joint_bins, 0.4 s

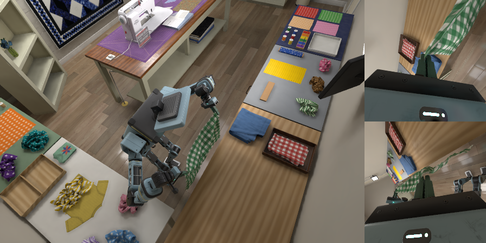R joints 103 57 -25 107 -72 97 79, 475 -270 372, 31 64 -71, -30 -64 -71, 2. L joints 127 56 -52 128 81 -99 -22, 472 230 373, 69 -15 -70, -72 -6 -70, 2. Torso joints 373. Base. Camera 764 -617 1576, -33 46 -82, 87 49 -8

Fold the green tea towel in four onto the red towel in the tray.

98 143 135 141 128 111 115 3 111 133 122 145 113 139 138 0 128 128 128 128
